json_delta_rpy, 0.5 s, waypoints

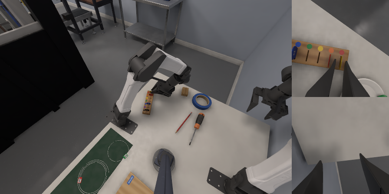R 397 -297 127, 2 1 -100, 1 100 1, 75. L 321 238 43, -16 45 -88, 94 34 0, 18. Camera -98 37 635, 49 29 -82, 51 -86 0

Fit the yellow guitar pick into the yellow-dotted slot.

{"left": {"position": {"x": 0.3, "y": 0.7, "z": -4.5}, "rotation": {"roll": -0.1, "pitch": 0.0, "yaw": 0.0}}}
